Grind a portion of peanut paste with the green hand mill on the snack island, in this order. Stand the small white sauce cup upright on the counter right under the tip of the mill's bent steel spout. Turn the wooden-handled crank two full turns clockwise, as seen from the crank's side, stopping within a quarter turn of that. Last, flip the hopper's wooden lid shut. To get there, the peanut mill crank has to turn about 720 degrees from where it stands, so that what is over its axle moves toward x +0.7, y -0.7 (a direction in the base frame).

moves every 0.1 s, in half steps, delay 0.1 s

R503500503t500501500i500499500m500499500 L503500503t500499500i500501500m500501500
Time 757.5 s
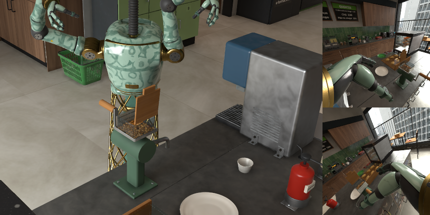C530 R420644654586537465458512410081t513490603i518589604m503590605e378676711 L545645672441572463452506587080t513510603i518411604m503411605e514642708

R512514492502502504500t500509501i500491501m500491500 L511514491500494500500t500496501i500503501
R526538478505506510500t500511501i500487501m500488500 L523538475503486500500t500484504i500510503m500506501
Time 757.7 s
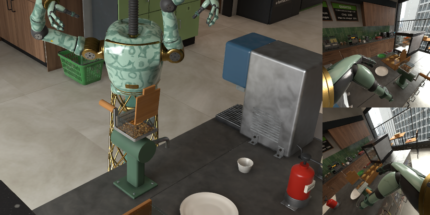C530 R420645654586538465458512410081t513491604i518588605m503589605e378676711 L545645672442572462451506587080t513509604i518412605m503411605e514642708

R538558462506510517500t500514501i500487501m500488500 L534558461506480500500t500499500i500501500m500502500
R545570452509512519500t500512500i500488500m500488500 L541570450508476500500
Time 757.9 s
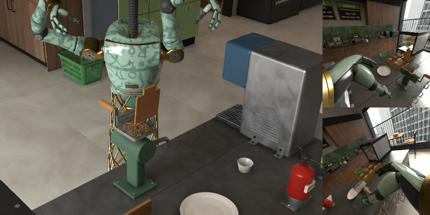C530 R423650650583542463454512412068t513499604i518578605m503580605e378676710 L548651668444572460446505584074t513502606i518417606m503414606e513642706

R550576449511514521500t500505500i500497500m500498500 L543576447508474500500e490518447
R550576449509514522500t501520498i500488499m500493499 L545576449507474498500e492522444
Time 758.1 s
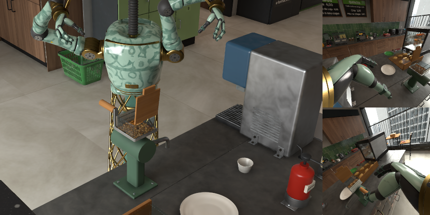C530 R428658644577550461449511415054t513506605i518571606m503573605e379676708 L552659662448574457438502579078t513506604i518417606m503413605e512643701

R549576450509514522500t500503500i500499500m500499500 L545578452507474498500e494526445
R549576453509514522500t501519497i500488498m500491499 L541578453507472498500e494530445
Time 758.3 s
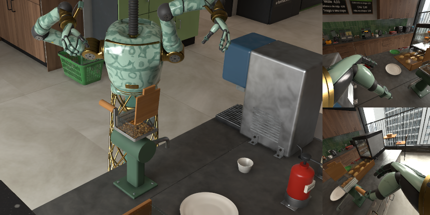C530 R434667638570558459444510418042t513514604i518567605m503572605e381674705 L557667656452575454431500572079t513507604i518417606m503413605e511646695

R549576453511514524500t500494500i500503500m500498500 L541580453507470498500t500501500e494534445
R549578450511516524500 L541580453507472498500e497538445
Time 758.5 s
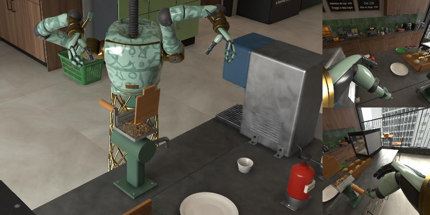C530 R439676632563566458439508421033t513520604i518563605m503568605e384671700 L562676650458576451423498564080t513508604i518417606m503413605e511649689

R549576450511516524500t499490501 L539582455507472498500e497542445
R546570453509514522500 L538584453507470498500
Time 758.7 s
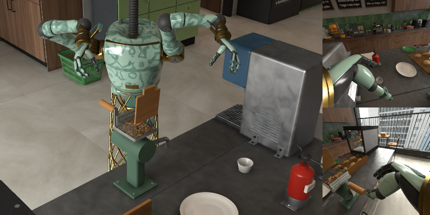C530 R444685626554573457434505425043t513513604i518568605m503568605e389668694 L566685644463578449417497556080t513508604i518417606m503413605e511653683

R540560460506512520500 L537584455507468498500
R530548471506510514500 L534584458507468498500
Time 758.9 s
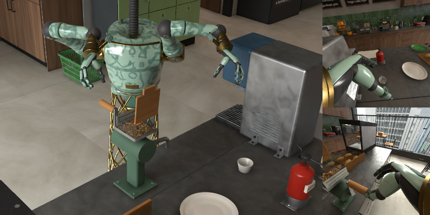C530 R448693621545579458430502429046t513510604i518569605m503569605e396665687 L571695639469580448411496546080t513508604i518417606m503413605e511657678

R518530484503506508500 L531584461506470497500e498564452
R504512496 L530586462503470497500e498570455
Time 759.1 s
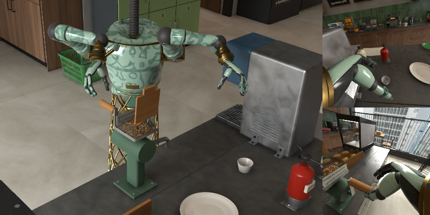C530 R452698617540582458427501431046t513510605i518569605m503569605e402665682 L575704634476581447406495535080t513508604i518417606m503413605e510663673

R497502503500500500500 L528588464501468496500e500570462
L527588465501468496500e500570467
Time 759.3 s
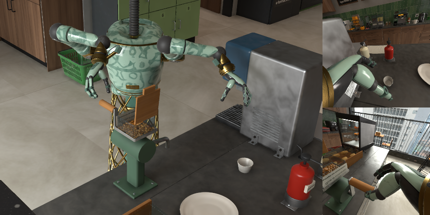C530 R452699617539582458427500432046t513510605i518569605m503569605e404665681 L579714629483582446403496524080t513508604i518417606m503413605e510670668

L527590465501468496500e502572472
L526594466501466496500e508570477
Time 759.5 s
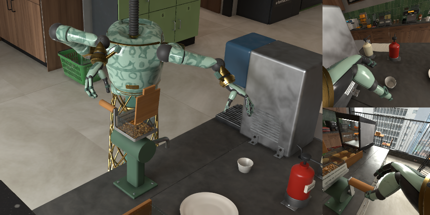C530 R452699617539582458427500432046t513510605i518569605m503569605e404665681 L582724626491583445401497512080t513508604i518417606m503413605e511677665

L524592468500468497500e511564483
L522586471500472497500
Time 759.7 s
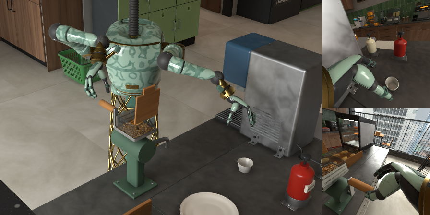C530 R451699617539582458427500432046t513510605i518569605m503569605e404665681 L586735622499584445400498499080t513508604i518417606m503413605e511684662

L518576478501478499500
L514560483500484497500
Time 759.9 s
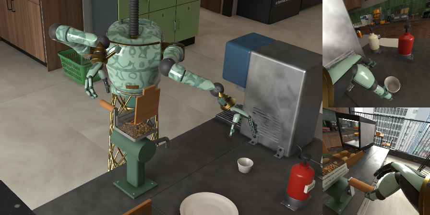C530 R452699617539582458427500432046t513510605i518569605m503569605e404665681 L588744619505584446401499489080t513508604i518417606m503413605e513690660

L508536491499490499500
L501512499
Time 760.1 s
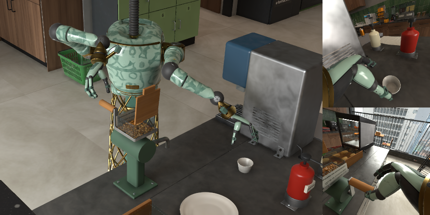C530 R452699617539582458427500432046t513510605i518569605m503569605e404665681 L590750616509584447401500484080t513508604i518417606m503413605e516694660

hold
hold
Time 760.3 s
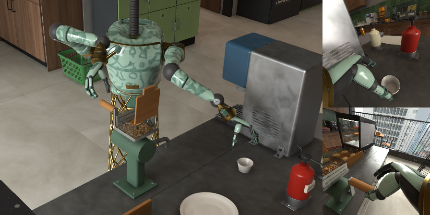C530 R452699617539582458427500432046t513510605i518569605m503569605e404665681 L590751616509584447402500483080t513508604i518417606m503413605e517695659

hold
L499500507
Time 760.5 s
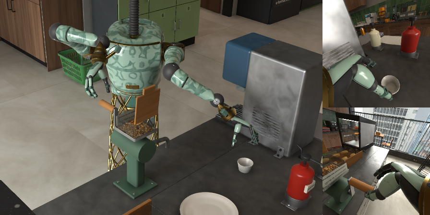C530 R452699617539582458427500432046t513510605i518569605m503569605e404665681 L590751616509584447402500483080t513508604i518417606m503413605e517695659

hold
R499500504
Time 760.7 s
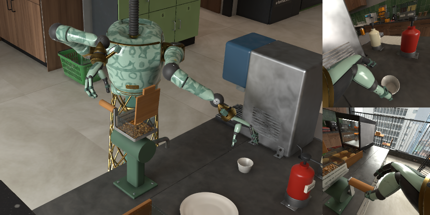C530 R452699617539582458427500432046t513510605i518569605m503569605e404665681 L590751616509584447401500483080t513508604i518417606m503413605e517695659

R497500506
hold
hold
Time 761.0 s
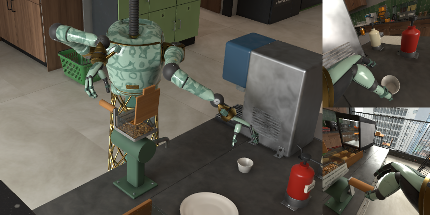C530 R452699617539582458427500432046t513510605i518569605m503569605e404665681 L590751616509584447401500483080t513508604i518417606m503413605e517695659

L499502504
L499518499
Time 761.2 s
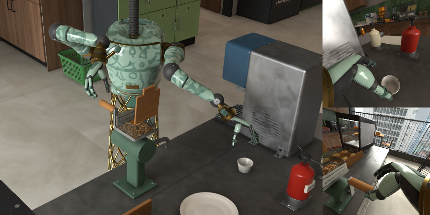C530 R451699617539582458427500432046t513510605i518569605m503569605e404665681 L590751616509584447401500483080t513508604i518417606m503413605e517695659

L500536492
L502548486
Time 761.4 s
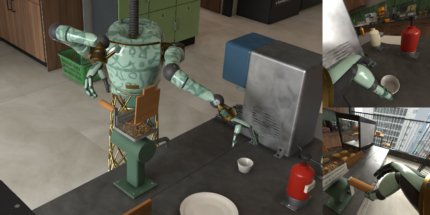C530 R451699617539582458427500432046t513510605i518569605m503569605e404665681 L590752615509584447401500483080t513508604i518417606m503413605e518696659

L504554484
L502550486
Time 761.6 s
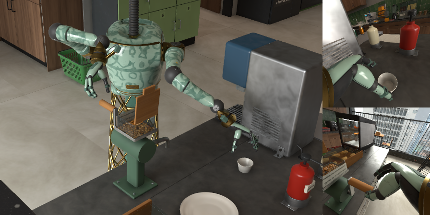C530 R451699617539582458427500432046t513510605i518569605m503569605e404665681 L591758613509584447402500483080t513508604i518417606m503413605e520700659

L502544489t500494500i500500499m500504500
L500534492i500500499m500505500
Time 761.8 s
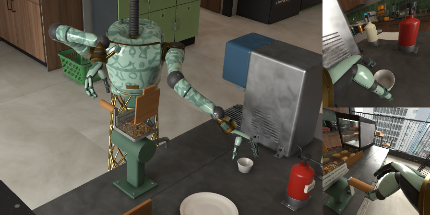C530 R452699617539582458427500432046t513510605i518569605m503569605e404665681 L591764610509584447401500483080t513508604i518417606m503413605e522705660

L498526496t500494500i500500499m500505500
L499514501500502500500t500495500i500498499m500505500
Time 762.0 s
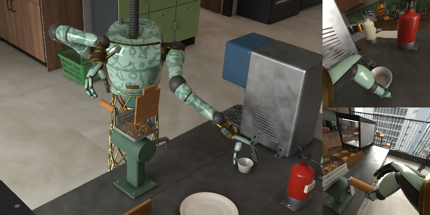C530 R452699617539582458427500432046t513510605i518569605m503569605e404665682 L592768609509584447401500483073t513503604i518419607m503416605e524710660

Lt500494500i500497498m500505500
L497496506500500500500t500494500i500497498m500505500
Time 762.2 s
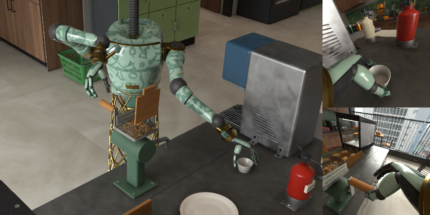C530 R452699617539582458427500432046t513510605i518569605m503569605e404665682 L592770608509584447401500483068t513501604i517421607m504419605e525712661

Lt500494500i500492498m500505500
Lt500494500m500505500
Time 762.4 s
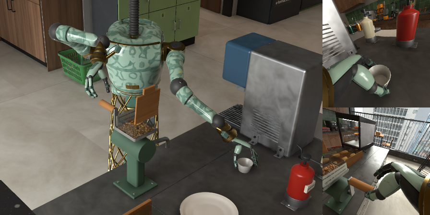C530 R452699617539582458427500432046t513510605i518569605m503569605e404665682 L592770608509584447401500483063t513497604i517421607m504422605e525712661

Lt500495500m500505500
Lt500495500m500505500
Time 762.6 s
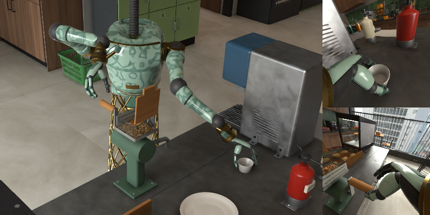C530 R452699617539582458427500432046t513510605i518569605m503569605e404665681 L592770608509584447401500483061t513494604i517416606m504425605e525712661

Lt500495500m500505500
Lt500499500m500501500
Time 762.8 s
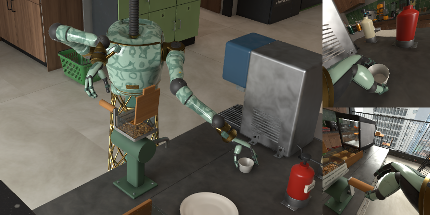C530 R452699617539582458427500432046t513510605i518569605m503569605e404665681 L592770608509584447401500483058t513491604i517413605m504428605e525712661

L497494509t500496500i500503501m500501500
L493478507t500491500i500506502m500503500
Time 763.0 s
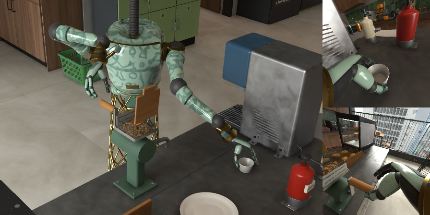C530 R452699617539582458427500432046t513510605i518569605m503569605e404665681 L592770608509584447401500483057t513491604i517413605m504428605e525712661

L489460506t500489499i500507502m500504499
L489454506t500491499m500505499
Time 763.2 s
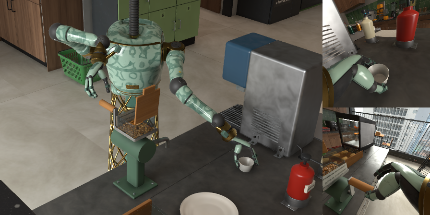C530 R452699617539582458427500432046t513510605i518569605m503569605e404665681 L591768608509584447401500483055t513489604i517416606m503428606e524711661

L489458506i500504501m500506499e483484498
L493474507t500491499
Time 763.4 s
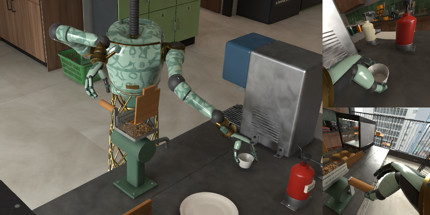C530 R452699617539582458427500432046t513510605i518569605m503569605e404665682 L590764608509584447401500483053t513488604i518417606m503428605e522706660

hold
hold
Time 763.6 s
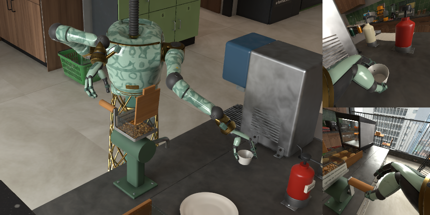C530 R451699617539582458427500432046t513510605i518569605m503569605e404665682 L589761608509584447401500483053t513488604i518418606m503428605e521705660

hold
hold
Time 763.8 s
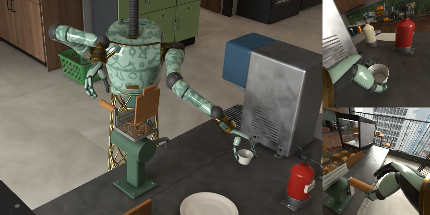C530 R451699617539582458427500432046t513510605i518569605m503569605e404665682 L589760608509584447401500483053t513488604i518418606m503428605e521705660

L499496507
L498496511
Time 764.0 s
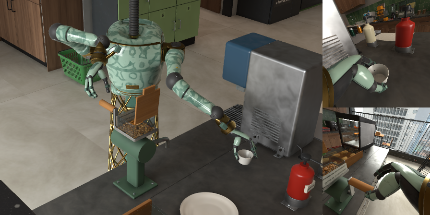C530 R452699617539582458427500432046t513510605i518569605m503569605e404665682 L590761608509584447401500483053t513488604i518418606m503428605e521705660

L496496513
hold
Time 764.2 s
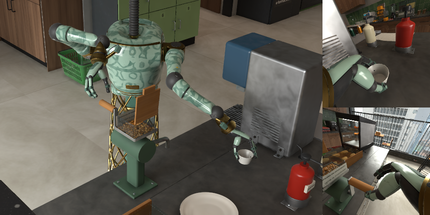C530 R452699617539582458427500432046t513510605i518569605m503569605e404665682 L590760608509584447401500483053t513488604i518418606m503428605e520705660

hold
hold
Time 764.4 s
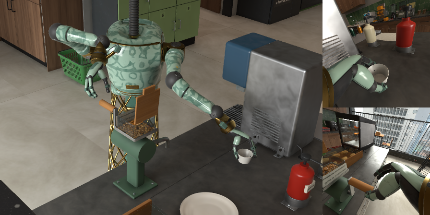C530 R451699617539582458427500432046t513510605i518569605m503569605e404665682 L589760609509584447401500483053t513488604i518418606m503428605e520704660

L480498501500512500500
L462498494500524500500
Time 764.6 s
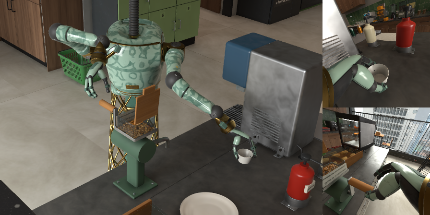C530 R452699617539582458427500432046t513510605i518569605m503569605e404665682 L589760609508584447401500484053t513488604i518418606m503428605e520704660

L442498492500530500500e477478501
L429498491500534500500e461504504
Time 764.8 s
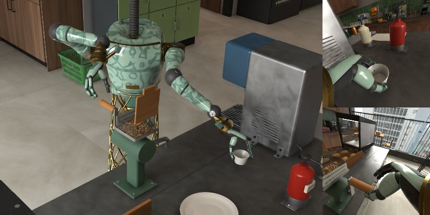C530 R452699617539582458427500432046t513510605i518569605m503569605e404665682 L584760607503584446400500494053t513488604i518418606m503428605e519701659

L426500491500536500500
L427500490500536500500
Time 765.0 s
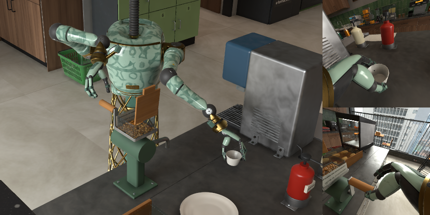C530 R452699617539582458427500432046t513510605i518569605m503569605e404665682 L575760605496584447400500508053t513488604i518418606m503428605e514701660

L430498490500538500500
L435500491500538500500
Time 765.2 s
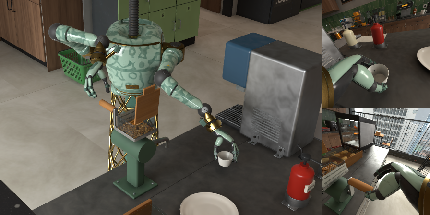C530 R451699617539582458427500432046t513510605i518569605m503569605e404665682 L567760603488585448402500522053t513488604i518418606m503428605e509703661

L439500492499536501500
L442500495499536501500e489490503
